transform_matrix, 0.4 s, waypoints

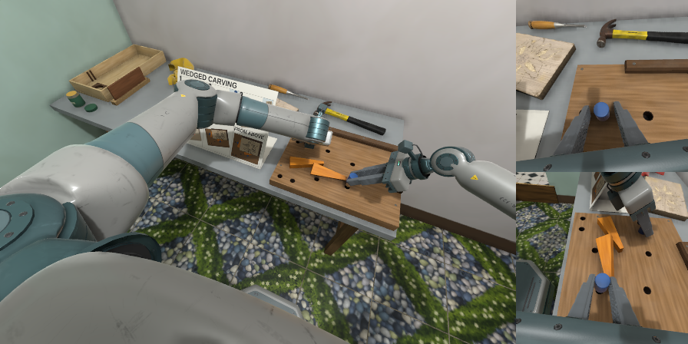R 628 -103 92, 9 64 -77, 99 -14 0, 27. L 772 91 59, 62 10 -78, 17 -99 0, 46. Base. Camera 124 29 685, 54 24 -81, 41 -91 0
right matrix: 0.108 0.990 0.087 0.628 0.758 -0.139 0.637 -0.103 0.643 -0.003 -0.766 0.092; gripper: 0.027
left matrix: 0.770 0.166 0.616 0.772 0.131 -0.986 0.102 0.091 0.625 0.002 -0.781 0.059; gripper: 0.046
base: 0.000 0.000 0.000

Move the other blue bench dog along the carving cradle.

right matrix: 0.107 0.990 0.088 0.629 0.759 -0.138 0.636 -0.103 0.642 -0.001 -0.766 0.092; gripper: 0.000
left matrix: 0.794 0.069 0.603 0.750 0.045 -0.998 0.055 0.088 0.606 -0.017 -0.796 0.106
